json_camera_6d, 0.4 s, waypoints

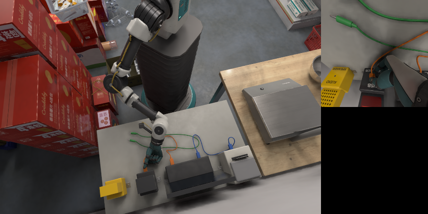R -75 300 904, -43 87 -24, 23 36 90, 0, tips 15 37 124, 17 57 126, 7 45 63, -10 43 56, -22 41 51. Base. Camera 1844, -3 -37 -93
{"arm": {"position": [-0.075, 0.300, 0.904], "rotation": [-0.872, -0.335, 0.358, 0.231, 0.363, 0.903], "gripper": 0.000, "thumb": [0.015, 0.037, 0.124], "index": [0.017, 0.057, 0.126], "middle": [0.007, 0.045, 0.063], "ring": [-0.010, 0.043, 0.056], "little": [-0.022, 0.041, 0.051]}, "base": [0.000, 0.000, 0.000]}

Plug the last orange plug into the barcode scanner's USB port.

{"arm": {"position": [-0.077, 0.299, 0.904], "rotation": [-0.876, -0.318, 0.362, 0.236, 0.373, 0.897], "gripper": 0.000, "thumb": [0.021, 0.071, 0.107], "index": [0.023, 0.023, 0.107], "middle": [0.007, 0.045, 0.063], "ring": [-0.010, 0.043, 0.056], "little": [-0.021, 0.041, 0.051]}, "base": [0.000, 0.000, 0.001]}
